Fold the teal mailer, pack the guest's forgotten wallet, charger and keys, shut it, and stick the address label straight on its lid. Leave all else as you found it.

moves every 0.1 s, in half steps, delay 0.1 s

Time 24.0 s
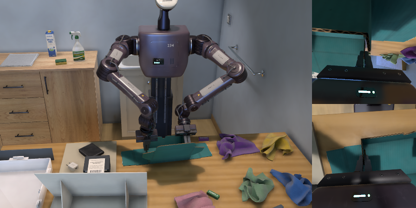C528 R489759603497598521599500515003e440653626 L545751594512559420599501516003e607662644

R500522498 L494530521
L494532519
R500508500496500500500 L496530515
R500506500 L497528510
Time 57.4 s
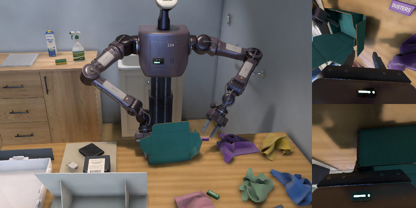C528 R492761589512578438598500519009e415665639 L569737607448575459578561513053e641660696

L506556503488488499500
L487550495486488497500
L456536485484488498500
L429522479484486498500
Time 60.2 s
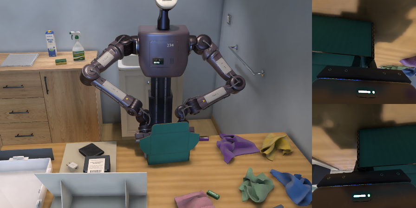C528 R492761589511578438598500518009e415666639 L542759598510576435598502518018e615692671

hold
L502506502502500498496
hold
hold
L500508502
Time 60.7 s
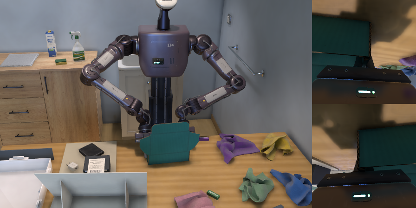C528 R492761589511578438598500518009e415666639 L543759599511576435598501518009e615692671

L500510502
L500512502
R505518508 L500518504
R503522508 L501526506
R503528510 L499538510
R503534512 L497544512
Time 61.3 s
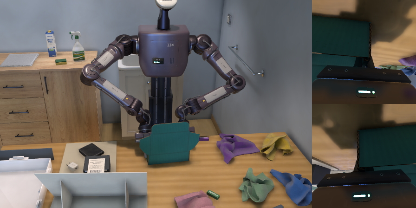C528 R492761589511578438598500518009e415666639 L543759599512575435598501518010e615692671

R503538514 L499540512
L499538512502500500500
hold
hold
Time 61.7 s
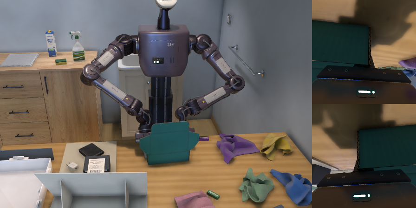C528 R492761589511577438598500518009e415666639 L543761599512576436598501519010e614693672

hold
R503520508 L496514504
R502504504498498498515e504492496 L496498500496502500515
R502500504496498498500e502494498 L496494498
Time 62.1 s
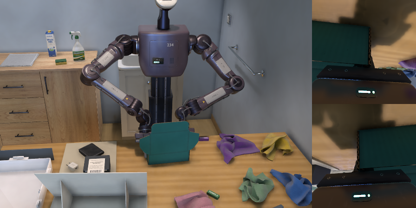C528 R492762590511578438598500518009e415666639 L543762599512577437598500518009e614694673

Re504496498 L496492498
hold
L500498500
R502502504 L502498500498500500500
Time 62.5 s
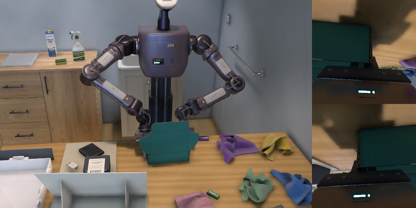C528 R492761590512577438598500518024e415665639 L542761599511576436598501518024e615693672

R502498504498500498500 L500494500500500502500
R500474504501498494500 L498472500503500506500
R500446502505498487500 L500448502505500514500
R498428498511498473500e449462530 L504430504503502530500e514526571
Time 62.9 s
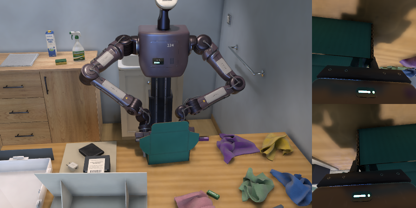C528 R492759590514578439598498519024e413664640 L542758599509577437598503518024e615694674

R490426501518498460500e433458547 L513424505501502544500e524512576
R462434498525496451500e421460573 L539434510506504554500e546480574
R437446495529492453540 L564448517514508553500e566444557
R432458499522486478540 L571454527525512524500e560426500
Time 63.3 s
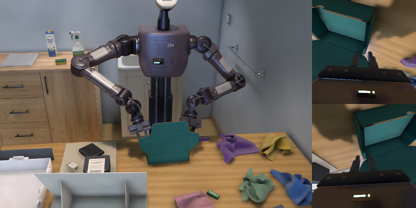C528 R488744590536578450593468518024e398655651 L546743600484578440593532516024e622695690

R437470509511482505540 L572458533535516490500e536428444
R421484512508474521540 L586466537541518473500e521430429
R393498519509466531540 L603474543545518467500e515424434
R396502521507468529540 L593478542539516470500e516414444
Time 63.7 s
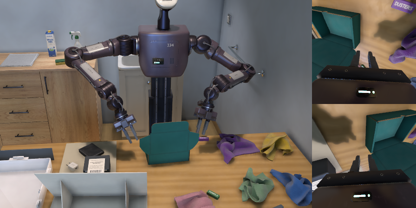C528 R472737590545583465589463527024e390649662 L563734607477590462594530514024e632678685

R420502519504476522540 L568482533530512477500e513414454
R435502515504482518540 L555486526522508484500e508414465
R439504511504482518540 L551488523521508486500e505422473
R429504514506478521540 L555488522519508486500e502432482
